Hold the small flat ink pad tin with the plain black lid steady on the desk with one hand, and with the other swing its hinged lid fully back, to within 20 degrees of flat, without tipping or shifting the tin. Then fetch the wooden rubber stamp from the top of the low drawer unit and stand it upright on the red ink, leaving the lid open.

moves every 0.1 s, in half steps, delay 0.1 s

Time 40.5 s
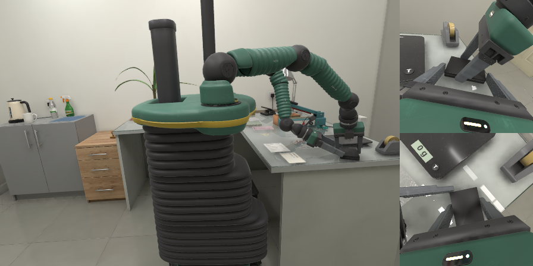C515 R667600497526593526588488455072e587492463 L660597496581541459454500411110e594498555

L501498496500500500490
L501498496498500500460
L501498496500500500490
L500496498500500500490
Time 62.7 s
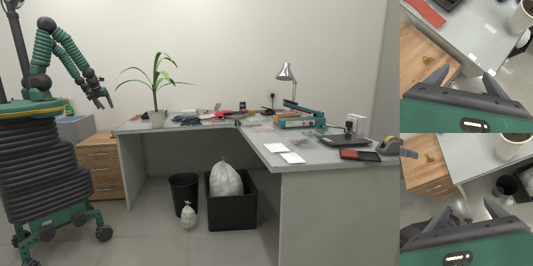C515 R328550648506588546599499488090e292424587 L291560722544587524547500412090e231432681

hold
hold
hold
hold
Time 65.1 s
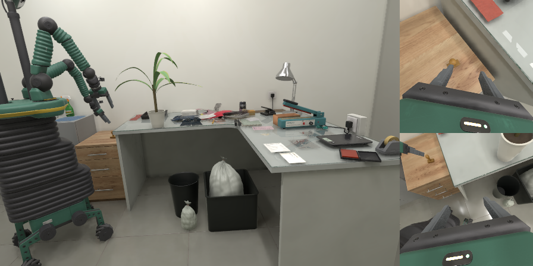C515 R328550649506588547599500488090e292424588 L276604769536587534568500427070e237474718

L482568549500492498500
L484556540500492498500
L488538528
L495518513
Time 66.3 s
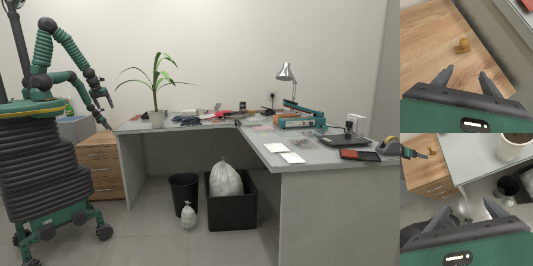C515 R328550649506588547599500488090e292424588 L272619780535587536572500431070e233490724

L500496498
hold
hold
L508498512502496498500
L517500530505494497500
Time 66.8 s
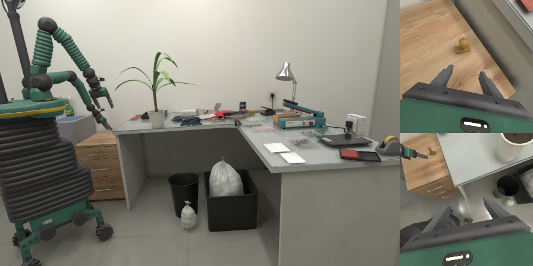C515 R328550649506588547599500488090e292424588 L273620780535586537573500432070e234490724

L525504548507492495500
L531506561509490494500
L532508565510490492500
L535510562510492492485
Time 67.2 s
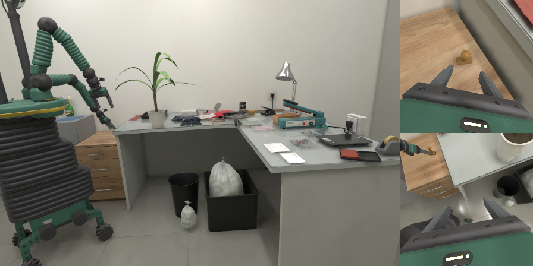C515 R328550649506588547599500488090e292424588 L279622793536582544577500436070e233500724

L531518549507494493500
L527526538
L521528529502498498500
L512526523
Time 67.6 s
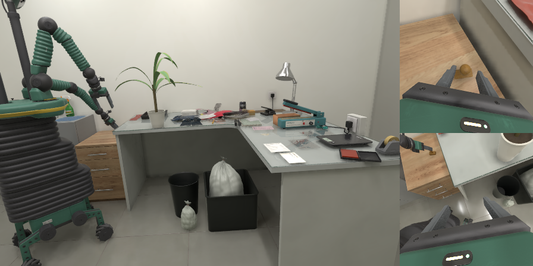C515 R328550649506588547599500488090e292424588 L285627802537580547579500439055e228517724

L509520514
L502512511
L499504504
hold
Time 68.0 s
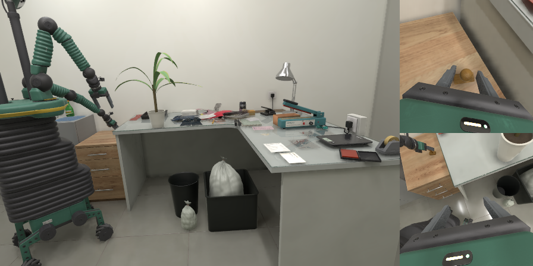C515 R328550649506588547599500488090e292424588 L286631804537580547579500439055e226528721

hold
hold
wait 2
L499494496
hold
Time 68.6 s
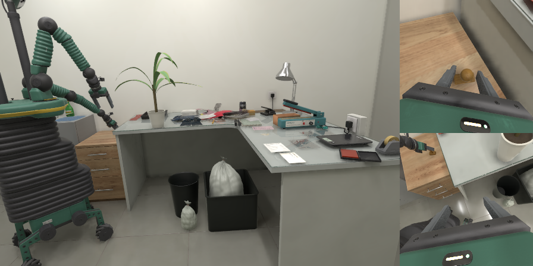C515 R328550649506588547599500488090e292424588 L286631804537580548579500439055e226529720

hold
hold
L499496496500500500494
hold
L498494498500500500494
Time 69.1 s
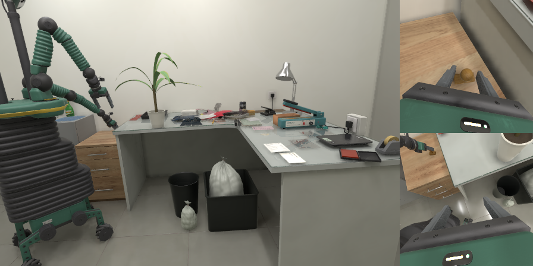C515 R328550649506588547599500488090e292424588 L286631804537580547579500439049e226528721

L498494498500500500494
hold
L500496498502500500494
hold
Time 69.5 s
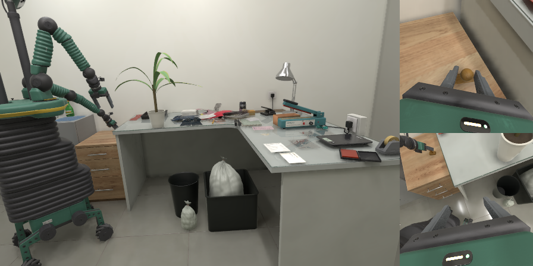C515 R328550649506588547599500488090e292424588 L286631804537580547579500439037e226528721

L499496496500500500494
hold
L499496496500500500494
hold
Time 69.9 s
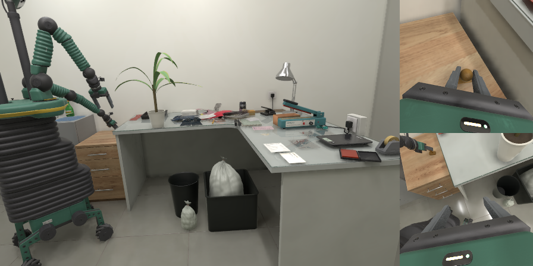C515 R328550649506588547599500488090e292424588 L286631804537580548579500439031e226528721

L498496498500500500494
L501484496
L499468494
L496444487
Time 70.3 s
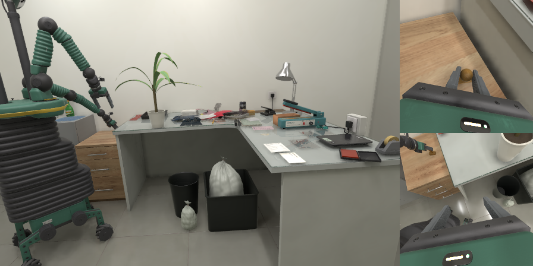C515 R328550649506588547599500488090e292424588 L287630804537580548579500439030e227523723

L492424478500502500500
L492416466500504500500
L499418451500508502500
L507424434500512502500e539394479
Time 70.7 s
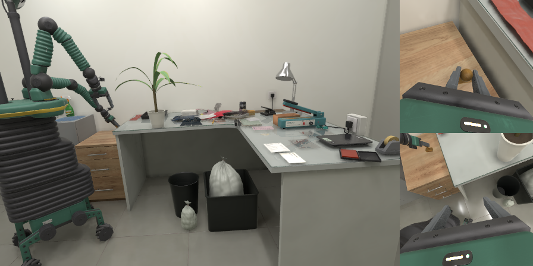C515 R328550649506588546599500488090e292424588 L285615799538579547578500437030e236497723

L514432417498516502500e532404474
L518436408498518500500e529412467
L521438404500520500500e523418464
L523438405500522500500e516422462
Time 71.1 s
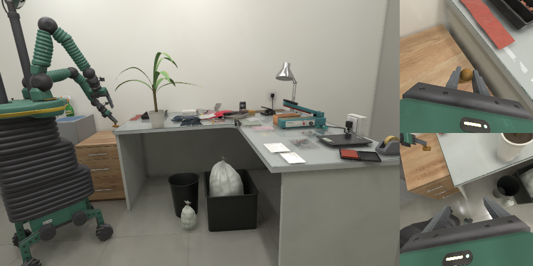C515 R328550649506588547599500488090e292424588 L288601783543580543570500429030e243477716

L523438405500522500500
L523440405498522502500
L523440403498522502500
L523438403500522500500
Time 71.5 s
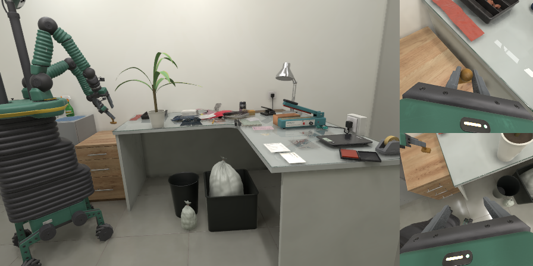C515 R328550649506588547599500488090e292424588 L292588763548580536559500419030e245461706

L521438402500522500500
L521438402498524500500
L521440402498524500500
L523440403500522500500
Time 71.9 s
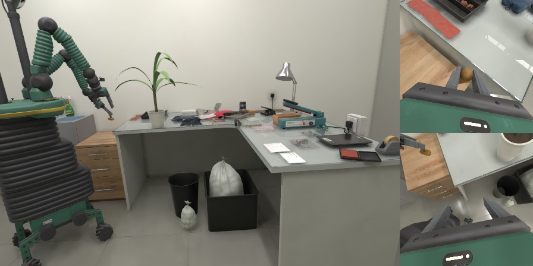C515 R328550649506588547599500488090e292424588 L296577746553580529548500412030e244451698

L521438404500522500500
L519446414500520500500
L516458432500516500500
L509472457498512500500
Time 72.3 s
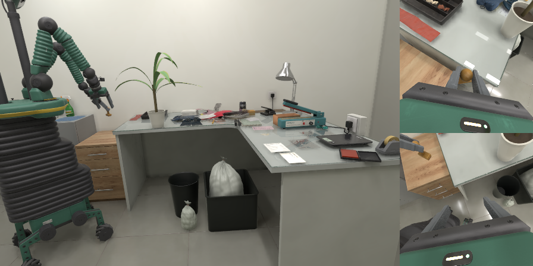C515 R328550649506588547599500488090e292424588 L300565727556580521535501406030e240439687

L504486478
L501496494500502500500
hold
hold
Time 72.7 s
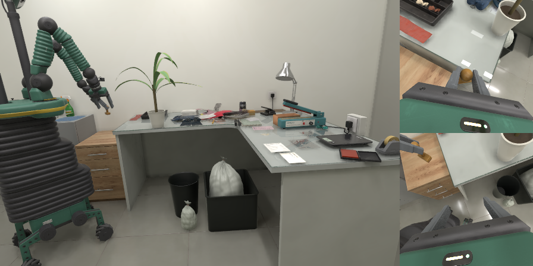C515 R328550649506588547599500488090e292424588 L301561721557580518530500405030e238436685

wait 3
L498498500
hold
L498498500
hold
hold
B500500499
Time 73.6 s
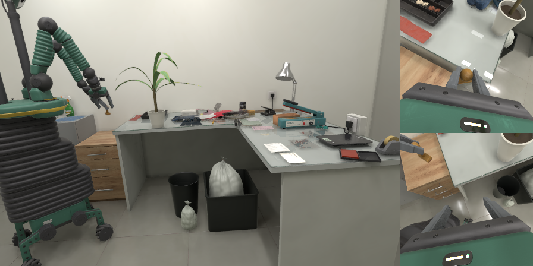C515 R328550649506588547599500488090e292424588 L301562722557580518530500405030e238437685

B496495493
B488487480
L499494494 B479479466
B472472454
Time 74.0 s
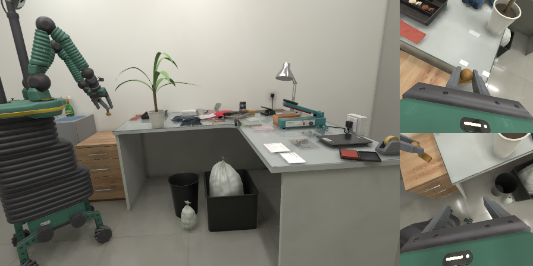C515 R330550637509589545598499482090e291424577 L307562712559580514524499403030e242437677

B465465443
B460461435
B457459431
B456459429
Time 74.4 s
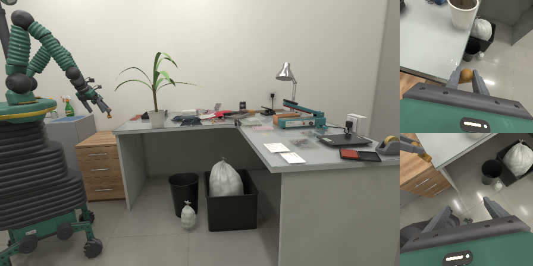C515 R333550590517588544593500463090e282424541 L325562668560580503505500400030e254436648

B457460430
B460462435
B465466442
B471471451
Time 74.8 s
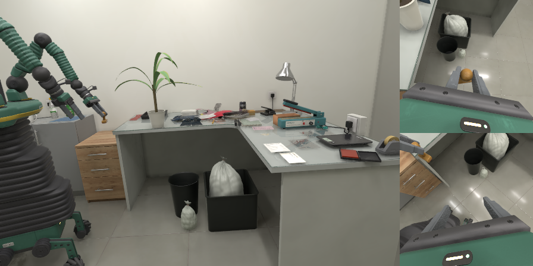C515 R324550544526588540584500445090e265424506 L332561621559580492485501401030e259437617

B478478463
B486486477
hold
B502499498
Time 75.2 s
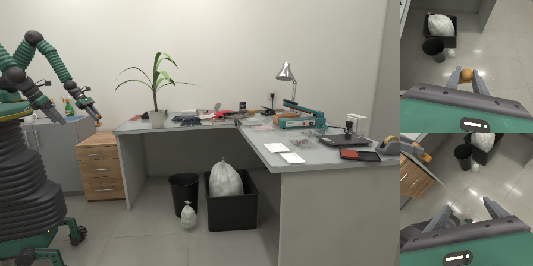C515 R319550527529588538579500439090e257424495 L333561603559580487477501403030e260437606

B507499499
B511498498
B515496497
B518495496
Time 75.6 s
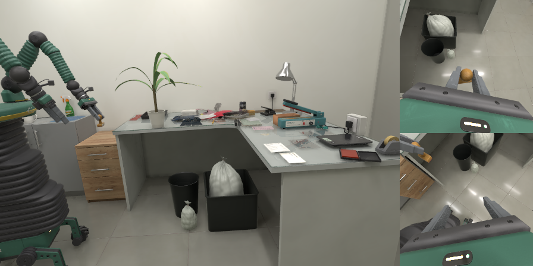C515 R323550528529588537579499438090e261424494 L338562605559580486476500403030e265437605

B522494495
B527494494
B531494493
B534493492
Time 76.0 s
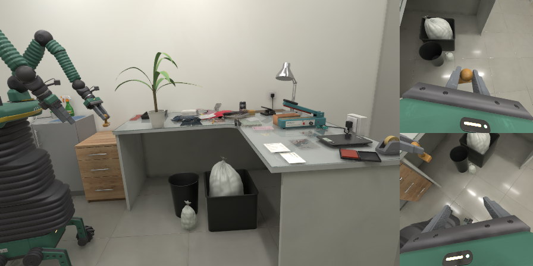C515 R335550525530588536578500437090e272424493 L351562601558580485475500403030e278437604

B538492491
B542491490
B545490489
B548489488
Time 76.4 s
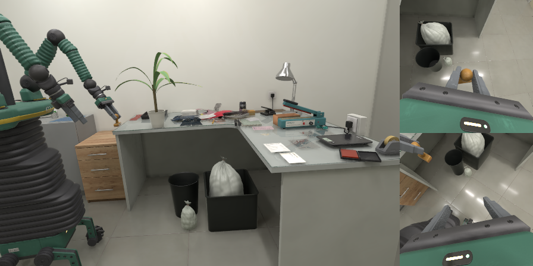C515 R353550522531588535576500435090e290424491 L371562597558580483472500404030e298437602

B551488488
B554487487
B557487487
B559487486
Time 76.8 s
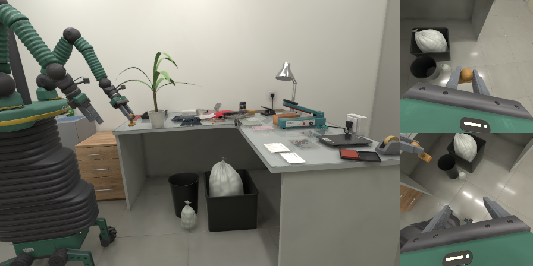C515 R377550515532588534573500432090e312424487 L398562590557580481468500405030e325437598

B561486485
B563485485
B566485485
B567485484
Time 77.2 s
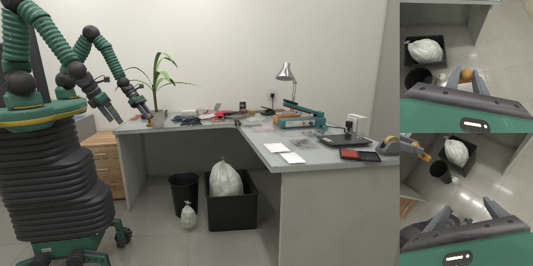C515 R404550507534588532570500428090e338424482 L429562581556580478463500407030e357437592

B568484483
B569484483
B571484484
B571483483
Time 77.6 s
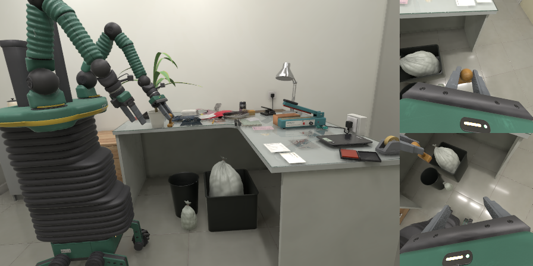C515 R434550496536588531566500425090e367424475 L462562569555580475459500409030e391437583

B571483483
B571484483
B572484483
B571483483
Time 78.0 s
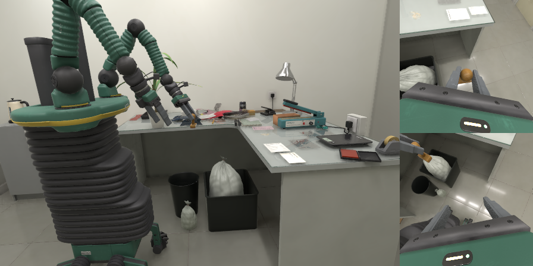C515 R464550484537588529562500421090e396424466 L496562554553580472454500411030e426437573

B570483483
B570484483
B569484484
B567484484
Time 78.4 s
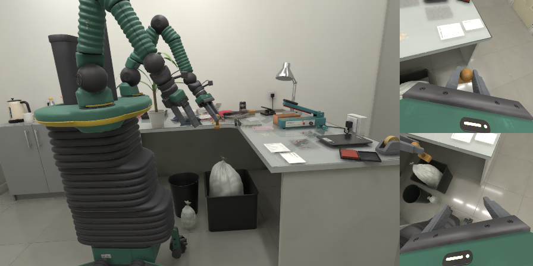C515 R493550470539588527558500418090e424424455 L529562538552580470449500414030e459437561

B565485484
B564486485
B562486486
B560486486
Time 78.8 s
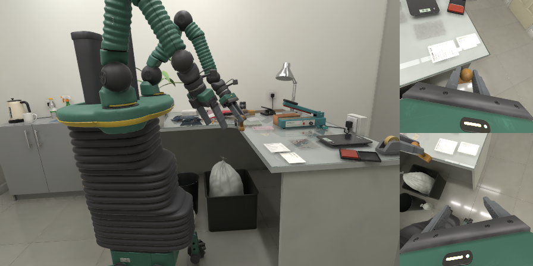C515 R515550457540588525554500416090e443424447 L554562525551580468446500416030e482437551

B557487486
B554488487
B552488488
B549489488
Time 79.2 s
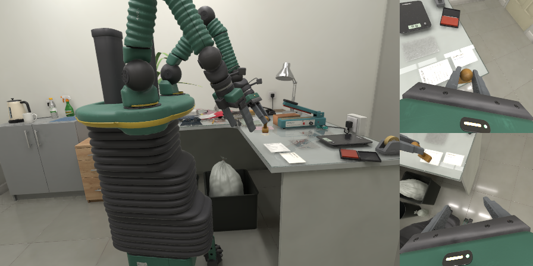C515 R540550443541588523550500413090e470424435 L582562508549580465442500419030e514437536

B546490489
B542490490
B539491491
B535492492
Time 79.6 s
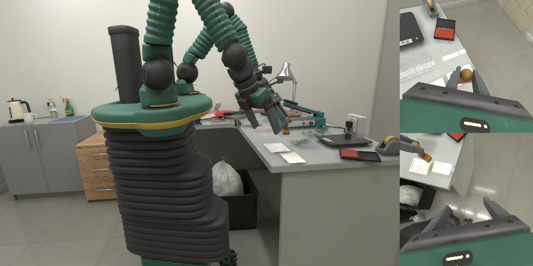C515 R556550432541588522547500412090e486424426 L600562496548580464439500421030e534437526

B531493492
B527494493
B524495495
B520496496
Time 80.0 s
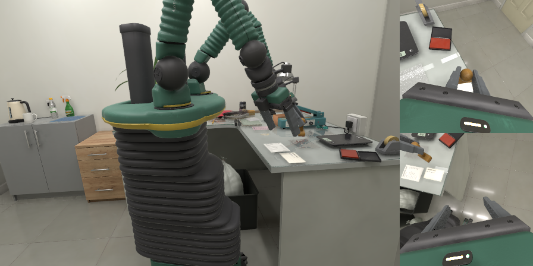C515 R567550424542588521545500411090e496424420 L612562488547580463438500422030e546437520

B515497496
B511497497
B507498498
hold
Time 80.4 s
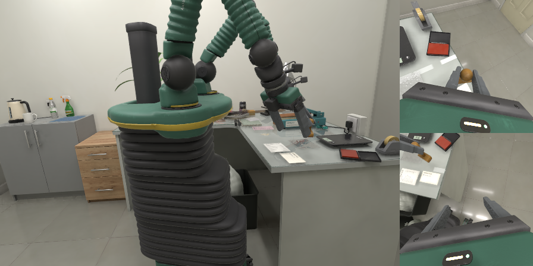C515 R571550421542588521545500411090e500424418 L617562484547580462437500422030e551437517

hold
hold
hold
hold
